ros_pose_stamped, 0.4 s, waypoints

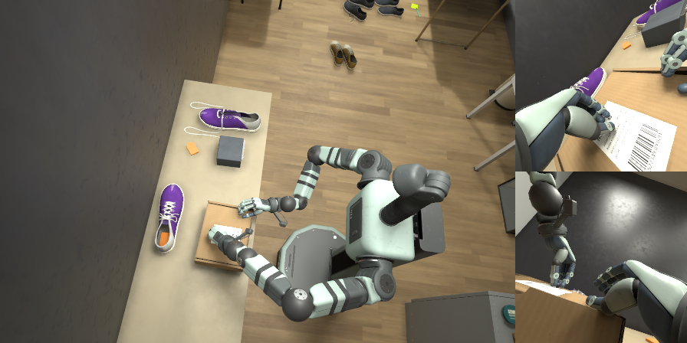R 531 -18 1012, 78 52 -35, 50 -20 84, 19, tips 13 24 105, 18 55 105, 4 55 105, -10 56 102. L 609 73 1006, -5 -20 -98, -89 44 -4, 8, tips 13 -29 105, 17 -50 105, 3 -50 105, -10 -50 103. Base. Camera 539 381 2364, -3 -40 -91, -99 -13 9
right_pose: {position: {x: 0.5311, y: -0.0179, z: 1.0118}, orientation: {x: 0.543, y: 0.617, z: 0.551, w: 0.149}}
right_gripper: {position: 0.0187}
right_thumb: {thumb_x: 0.0128, thumb_y: 0.0239, thumb_z: 0.1046}
right_index: {index_x: 0.0176, index_y: 0.0550, index_z: 0.1051}
right_middle: {middle_x: 0.0037, middle_y: 0.0555, middle_z: 0.1051}
right_ring: {ring_x: -0.0101, ring_y: 0.0560, ring_z: 0.1021}
left_pose: {position: {x: 0.6085, y: 0.0730, z: 1.0059}, orientation: {x: 0.522, y: -0.847, z: 0.071, w: 0.073}}
left_gripper: {position: 0.0083}
left_thumb: {thumb_x: 0.0128, thumb_y: -0.0286, thumb_z: 0.1048}
left_index: {index_x: 0.0174, index_y: -0.0495, index_z: 0.1051}
left_middle: {middle_x: 0.0029, middle_y: -0.0497, middle_z: 0.1054}
left_ring: {ring_x: -0.0104, ring_y: -0.0502, ring_z: 0.1025}
base: {forward: 0.0000, left: 0.0000, turn_left: 0.000}

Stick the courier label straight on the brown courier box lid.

right_pose: {position: {x: 0.5354, y: -0.0178, z: 1.0063}, orientation: {x: 0.545, y: 0.614, z: 0.550, w: 0.152}}
right_gripper: {position: 0.0190}
right_thumb: {thumb_x: 0.0127, thumb_y: 0.0230, thumb_z: 0.1046}
right_index: {index_x: 0.0176, index_y: 0.0551, index_z: 0.1051}
right_middle: {middle_x: 0.0037, middle_y: 0.0555, middle_z: 0.1050}
left_pose: {position: {x: 0.6073, y: 0.0738, z: 1.0034}, orientation: {x: 0.522, y: -0.847, z: 0.069, w: 0.077}}
left_gripper: {position: 0.0090}
left_thumb: {thumb_x: 0.0129, thumb_y: -0.0288, thumb_z: 0.1048}
left_index: {index_x: 0.0174, index_y: -0.0497, index_z: 0.1052}
left_middle: {middle_x: 0.0034, middle_y: -0.0506, middle_z: 0.1067}
left_ring: {ring_x: -0.0105, ring_y: -0.0497, ring_z: 0.1020}
base: {forward: -0.0001, left: 0.0000, turn_left: 0.000}
